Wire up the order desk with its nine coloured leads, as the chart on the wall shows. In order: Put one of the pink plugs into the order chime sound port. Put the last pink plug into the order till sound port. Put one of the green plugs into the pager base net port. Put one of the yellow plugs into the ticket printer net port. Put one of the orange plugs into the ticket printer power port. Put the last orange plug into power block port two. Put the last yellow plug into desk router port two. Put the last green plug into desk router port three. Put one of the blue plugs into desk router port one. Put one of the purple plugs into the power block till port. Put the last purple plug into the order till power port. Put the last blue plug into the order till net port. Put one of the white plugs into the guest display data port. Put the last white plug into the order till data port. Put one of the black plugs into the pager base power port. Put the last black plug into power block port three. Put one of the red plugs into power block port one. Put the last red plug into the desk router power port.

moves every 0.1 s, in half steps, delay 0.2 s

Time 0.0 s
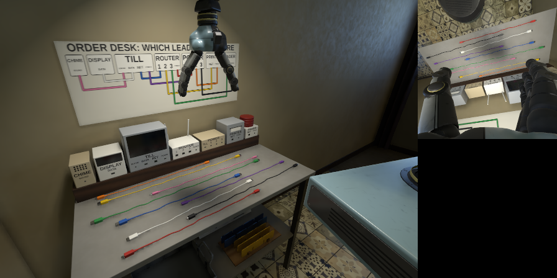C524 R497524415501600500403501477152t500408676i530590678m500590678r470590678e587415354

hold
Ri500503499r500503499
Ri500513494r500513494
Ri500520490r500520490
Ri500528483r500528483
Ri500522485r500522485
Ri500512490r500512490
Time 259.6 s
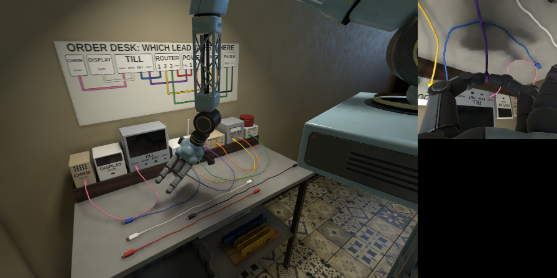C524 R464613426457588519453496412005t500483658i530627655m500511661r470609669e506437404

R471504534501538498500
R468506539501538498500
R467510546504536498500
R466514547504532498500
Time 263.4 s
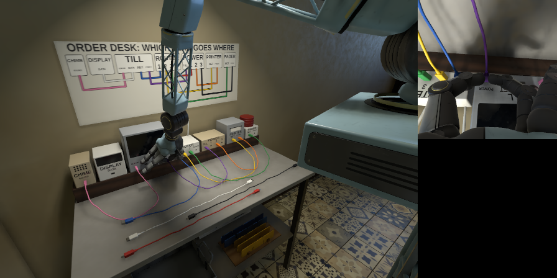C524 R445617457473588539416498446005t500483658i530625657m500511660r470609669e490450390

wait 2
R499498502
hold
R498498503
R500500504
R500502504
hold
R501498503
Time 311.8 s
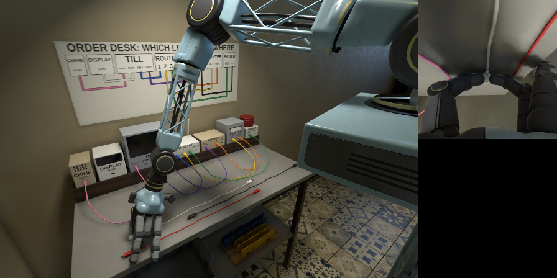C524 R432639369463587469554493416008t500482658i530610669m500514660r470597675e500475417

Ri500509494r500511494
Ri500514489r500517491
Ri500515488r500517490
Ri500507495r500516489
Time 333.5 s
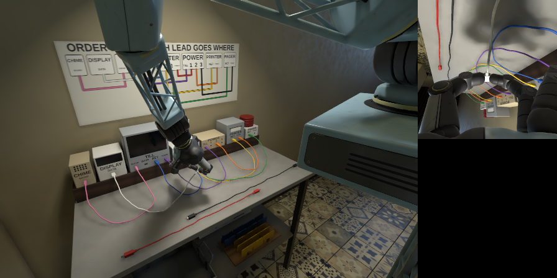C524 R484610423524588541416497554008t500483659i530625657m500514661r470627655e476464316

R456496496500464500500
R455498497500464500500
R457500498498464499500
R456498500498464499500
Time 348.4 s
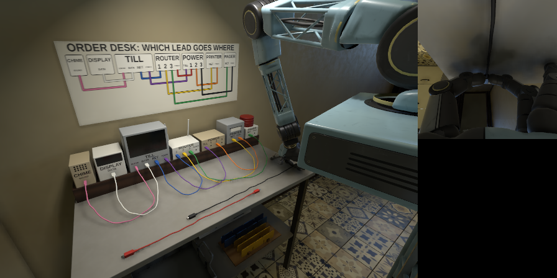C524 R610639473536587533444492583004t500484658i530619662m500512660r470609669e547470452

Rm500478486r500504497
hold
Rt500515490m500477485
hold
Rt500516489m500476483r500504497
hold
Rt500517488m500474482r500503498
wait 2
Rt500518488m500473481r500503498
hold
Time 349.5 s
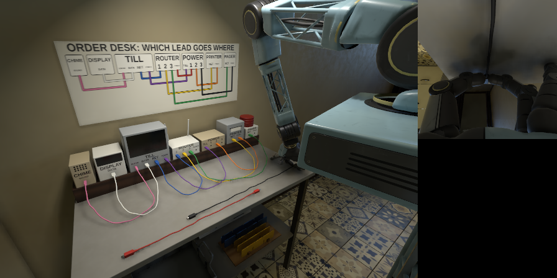C524 R610639473536587533444492583004t500484658i530618662m500512660r470606671e547470452

hold
R500500500500500500500
hold
Rt500518487i500492506r500501499
hold
R500500500500500500500
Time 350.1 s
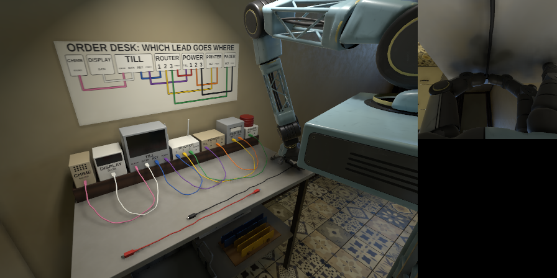C524 R610639473536587533444491583004t500484659i530616664m500512661r470607671e548469452

Ri500492505
hold
Ri500492505
hold
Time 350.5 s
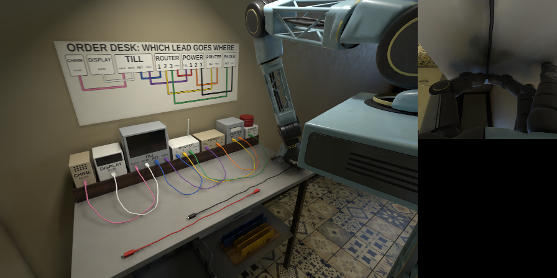C524 R610639473535587534444490582004t500484658i530614665m500512661r470603674e549469452

hold
Rt500512493i500495503m500482489r500503498
Rt500502499i500499500m500497499r500501500
Rt500499500i500501500m500501500
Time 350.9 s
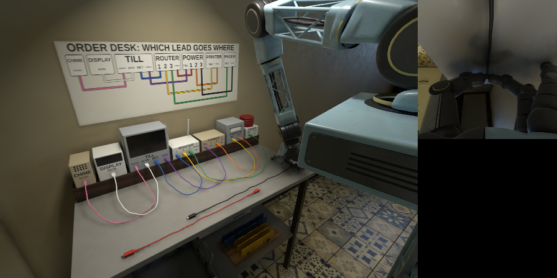C524 R610639473535587534444490582004t500484658i530613666m500512661r470603674e549469452

Ri500500501
Rt500498500i500499501
Ri500498501m500502500
Ri500497502m500503500r500501499
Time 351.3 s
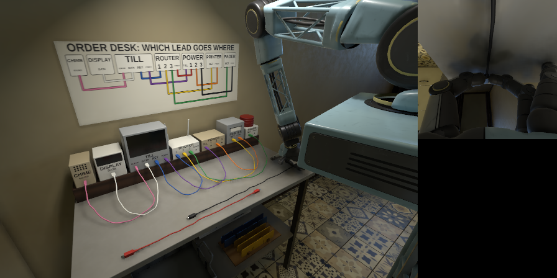C524 R610639473535587534444490583005t500484658i530615665m500512661r470603673e549469452

Ri500501499
Ri500500499r500503499
hold
Ri500499500
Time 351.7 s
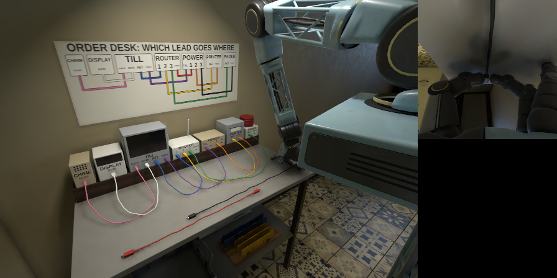C524 R610639473535587534444490582009t500482658i530615665m500515661r470603673e549469452

Ri500498501
hold
R504500500497500498500t500504499i500509493m500496499r500519485
R512502502492502493500t500506499m500494499
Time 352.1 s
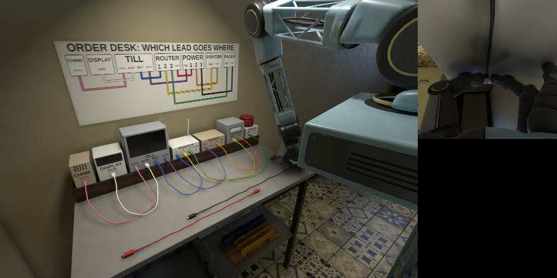C524 R610639473535587534444491583010t500482658i530615664m500515661r470606672e548469452

R514504503492502491500i500508494
R508502502494502494500t500501499i500503498m500497498r500506495
Rt500502498i500498502m500495497r500499501
Ri500495504r500496504
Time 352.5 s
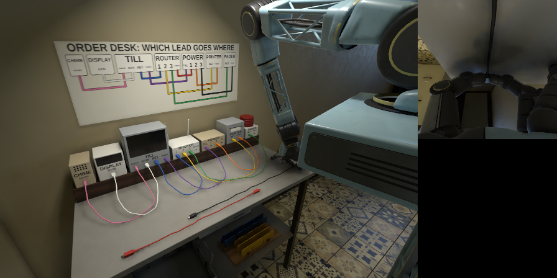C524 R612639474539587530445496583005t500485658i530624657m500513661r470623658e545470451

Ri500494506m500494498r500495505
Rt500503498m500495498r500495504
Ri500494505r500499501
Rt500504498m500494497
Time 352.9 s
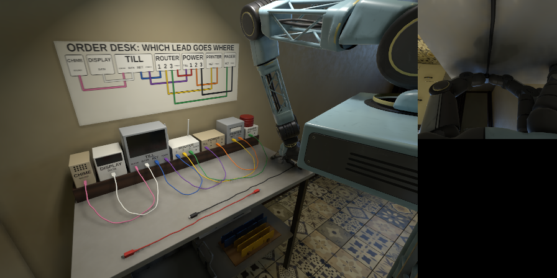C524 R612639474539587529445496583005t500484658i530625657m500512660r470621661e544470451

hold
Rt500505497i500493506m500492496r500501499
hold
Rt500506497m500491495r500499501
Ri500493506m500490495r500498502
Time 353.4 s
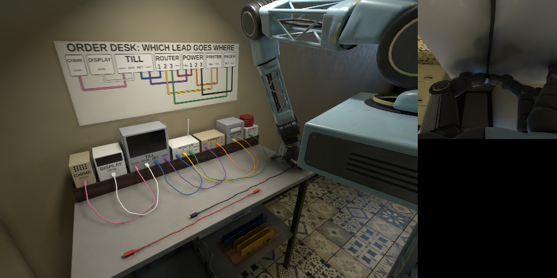C524 R612639474539587530445496583005t500484658i530624658m500512660r470619662e545470451

hold
Rt500507496i500492506m500488494
hold
Rt500509495m500487493
hold
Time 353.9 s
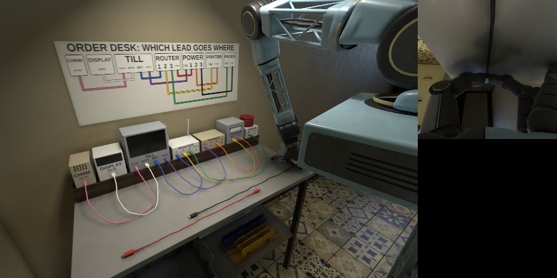C524 R612639474538587530445496583004t500484658i530623659m500512660r470617664e545470451

Rm500485492r500499501
Rt500510494m500485491r500498501
hold
Rt500511494i500492506m500483490r500498501
hold
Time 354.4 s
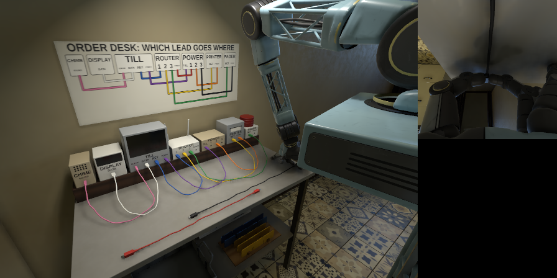C524 R612639474538587530445496583004t500484658i530622659m500512660r470614666e545470451

Rt500512493m500482489r500504497
hold
Rt500513492m500481488r500504497
Rm500480487
hold
Rt500514491m500478486r500503498
hold
Rt500515491m500477485r500502498
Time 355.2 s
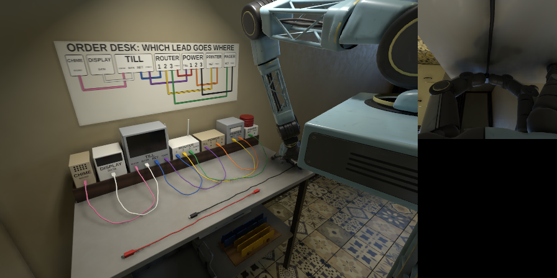C524 R612639474538587530445496584004t500485658i530622659m500512660r470609670e545470451

hold
Rt500516490m500476484
Rm500475483r500495503
Rt500516489m500475482r500492505
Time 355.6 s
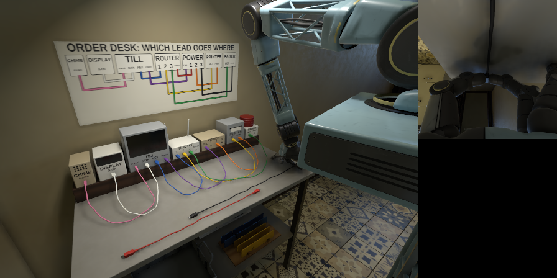C524 R612639474538587530445496584004t500485658i530622659m500512661r470610668e545470451

hold
Rt500517488m500473481r500494503
hold
Rt500518488m500472480r500496502
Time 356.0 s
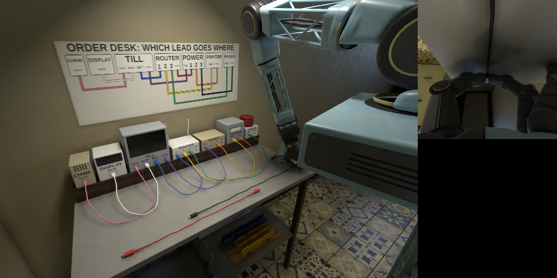C524 R612639474538587530445496584004t500485658i530622659m500512660r470604672e545470451

Rr500495502
hold
R500500500500500500500r500496502
hold
Ri500492506r500498501
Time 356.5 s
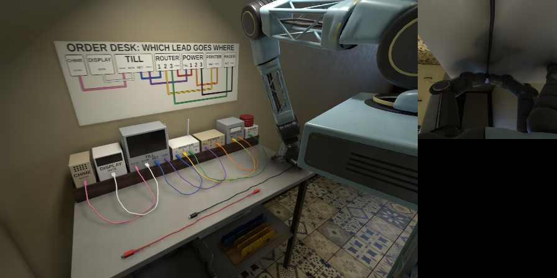C524 R612639474538587530445495584004t500485658i530621659m500512660r470597675e545470451

hold
hold
R500500500500500500500i500492506
hold
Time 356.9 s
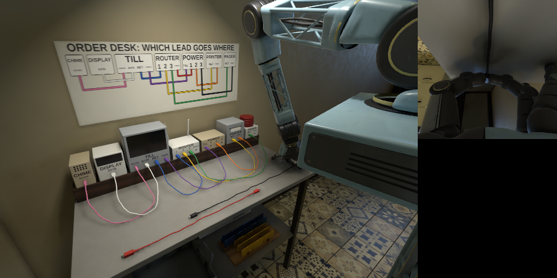C524 R612638474538587531445494583004t500485659i530619661m500512660r470594676e546469451

hold
Rt500518487i500492505
Rt500511493i500495503m500482489
Rt500502499i500499500m500497499
Rt500499500i500501500m500501500
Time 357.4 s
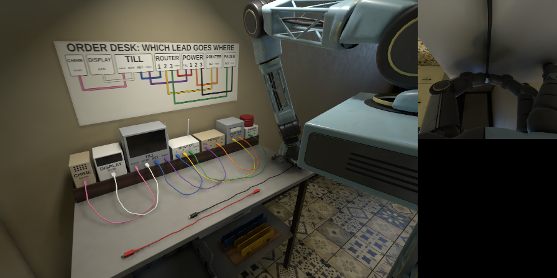C524 R612638474537587531445493583004t500485659i530616664m500512660r470594676e547469452

Ri500500501
Rt500498500i500499501m500502500
hold
Rt500498500i500500499m500502500
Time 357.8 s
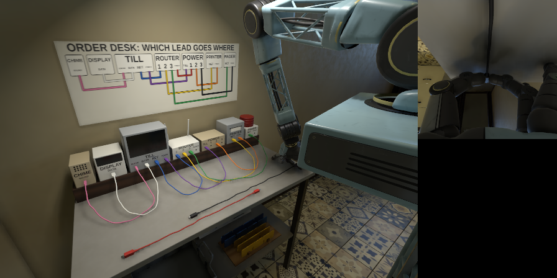C524 R612638474537587531445494583005t500484658i530618663m500513661r470594676e547469452

Ri500499501
Rt500499500
hold
Ri500498501
Ri500498501
hold
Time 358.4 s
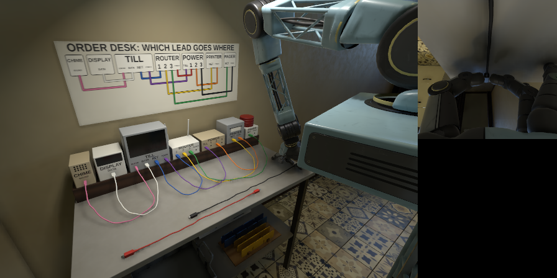C524 R612638474537587531445494583009t500482658i530618663m500515661r470594676e547469452

R503504499t500504499i500507495m500496499r500530480
R509508501496500495500t500506499m500494499
R511510504495498493500i500506495r500525483
Rt500501499i500501499m500497499
Rt500502498i500497502m500494497r500499501
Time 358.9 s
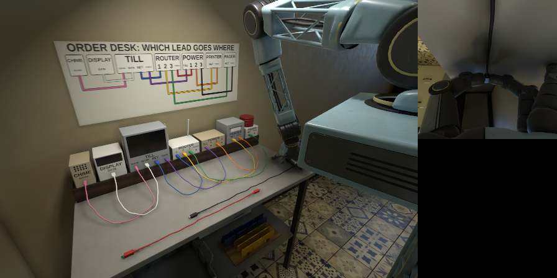C524 R613639474538587530445495583005t500484658i530624658m500513660r470615664e546470451

R503506499498502499500t500504497i500496503m500492496r500494505
Ri500495504m500492496r500493506
Rt500505497i500496504m500491495r500494505
Rt500506497i500496504r500495504
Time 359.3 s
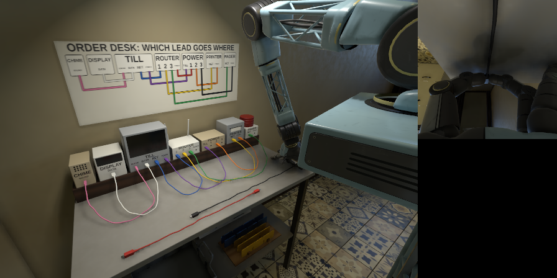C524 R613639475538587531444495583005t500484658i530624658m500512660r470622659e546471451

Rm500490495r500495503
hold
Rt500507496i500494505m500488493r500497502
hold
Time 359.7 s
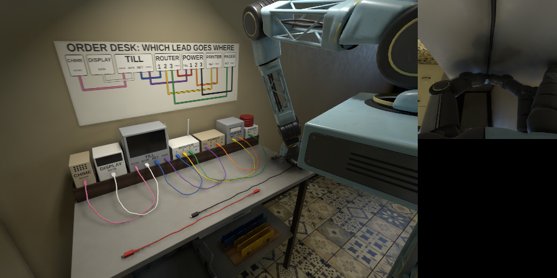C524 R613639475538587531444495583005t500484658i530624658m500512660r470615665e546471452

Rt500508496i500493506m500487493r500498502
hold
Rt500509495i500492506m500485492r500497502
hold
Rt500510494i500492507m500484490r500497502
hold
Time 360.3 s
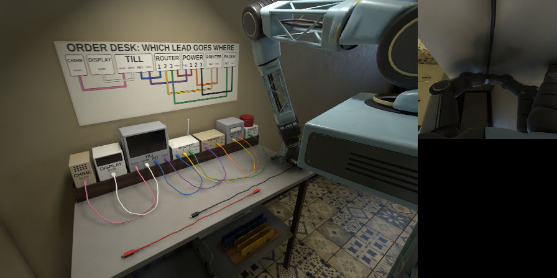C524 R613639475538587531444495583004t500485658i530624658m500512660r470610668e546471452

Rt500511494i500493506m500483489r500498501
Ri500491508m500482489r500498501
hold
Rt500512493i500491507m500480488r500498501
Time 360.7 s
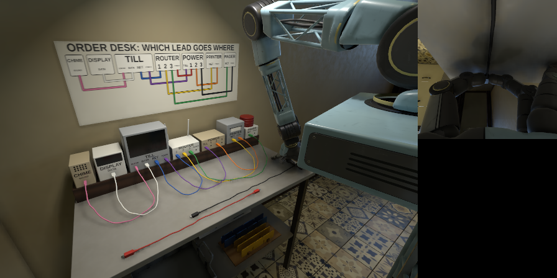C524 R613639475538587531444495583004t500485658i530623659m500512660r470607670e546471452

hold
Rt500513492i500491507m500479486r500497502
Ri500492506r500497502
Rt500514491m500478485r500497502
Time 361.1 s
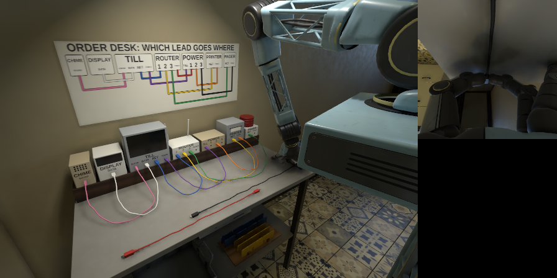C524 R613639475538587531444495583004t500485658i530623659m500512661r470606671e546470452

hold
Ri500492506m500477484r500498501
hold
Rt500515490m500475483r500497501
hold
Rt500516490m500474482r500497501
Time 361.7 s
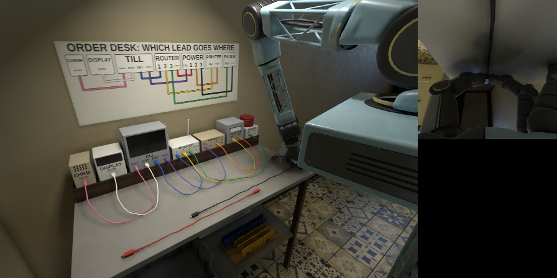C524 R613639475538587531445495583004t500485658i530623658m500512661r470601673e546471451

hold
Rt500517489m500473480r500498501
hold
Rt500518488m500472479r500497502
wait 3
